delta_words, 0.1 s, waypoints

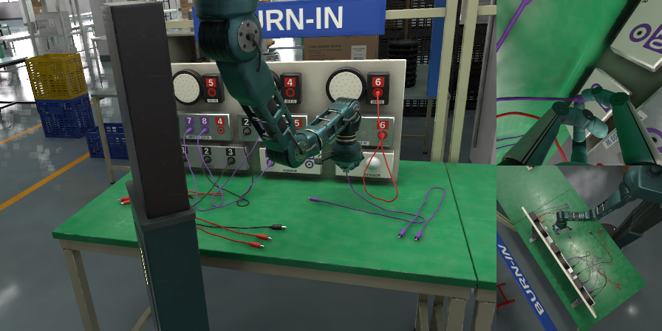R 285 588 1328, 17 79 59, 22 -61 76, 20, tips 0 30 106, 11 6 149, -11 6 149. Base. Camera 676, -3 39 92, 100 7 0

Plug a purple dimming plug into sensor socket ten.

R right 3 up 1 away 10 cw 1 close 2t500500500i479488485m521488484 B500500500
